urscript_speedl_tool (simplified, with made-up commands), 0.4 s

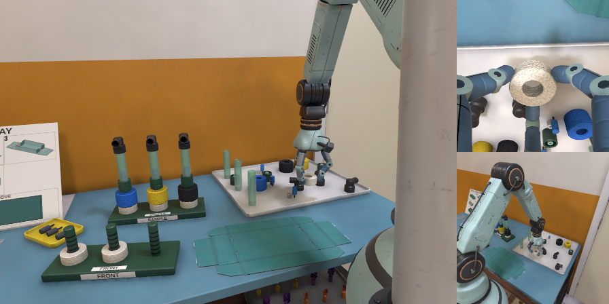R 232 319 799, 0 100 0, -97 0 22, 46, tips 0 -31 146, 26 16 146, -27 15 146. Base. Camera 406, -1 28 96, 100 3 0

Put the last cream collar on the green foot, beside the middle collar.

speedl(in_tool([0.139, 0.133, -0.109, 0.00, 0.01, 0.12]), a=5)
rq_move(200)
set_thumb([0.000, 0.000, 0.000])
set_index([0.000, 0.000, 0.000])
set_middle([0.000, 0.000, 0.000])
set_base([0.000, 0.000, 0.000])
